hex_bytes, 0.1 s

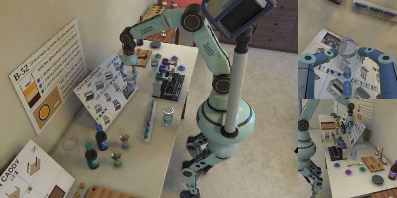R -103 880 1157, 1 100 -1, -43 0 -90, 48, tips 0 -31 146, 28 16 146, -28 16 146. Base. Camera 1094, 0 68 73, 100 0 0

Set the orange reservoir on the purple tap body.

800800800800800800C538008008008008008008008008007BC751800
